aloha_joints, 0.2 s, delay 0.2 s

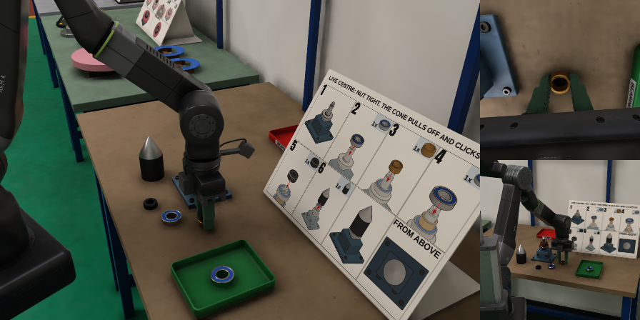R joints 38 33 96 0 50 -16, 364 -325 16, 0 0 -100, -39 -92 0, 26. Torso joints 391. Base. Camera -135 -875 595, 63 58 -51, 68 -74 0
[0.671, 0.581, 1.683, 0.000, 0.875, -0.274, 0.24, 0.391, 0.000, 0.000, 0.000]

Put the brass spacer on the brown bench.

[0.673, 0.585, 1.684, 0.000, 0.872, -0.276, 0.42, 0.391, 0.000, 0.000, -0.001]
